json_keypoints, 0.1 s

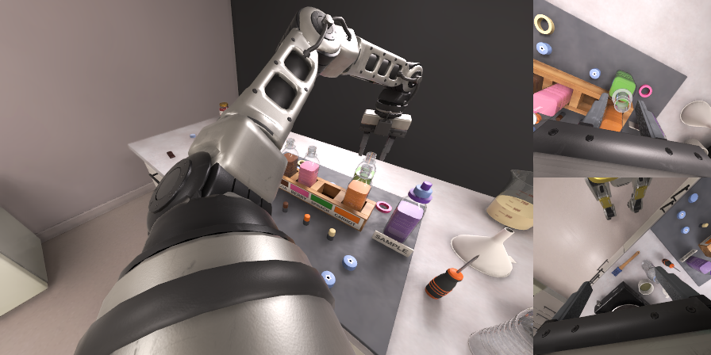R 340 -72 380, 0 0 -100, 0 100 0, 110. L 513 470 183, 0 0 -100, 70 -71 0, 48. Base. Head 74 37. Camera 64 84 463, 22 77 -60, 96 -28 0
{"right": {"points": [340.3, -71.8, 500.4, 340.3, -136.7, 380.3, 340.4, -6.7, 380.4]}, "left": {"points": [512.4, 470.0, 302.8, 536.8, 445.9, 182.9, 488.6, 494.5, 182.8]}, "base": [0.0, 0.0, 0.000], "head": [1.287, 0.642]}

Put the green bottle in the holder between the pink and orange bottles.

{"right": {"points": [340.3, -71.6, 500.3, 340.3, -136.5, 380.2, 340.3, -6.5, 380.3]}, "left": {"points": [512.4, 470.0, 292.8, 536.8, 445.8, 172.9, 488.7, 494.5, 172.8]}, "head": [1.285, 0.642]}
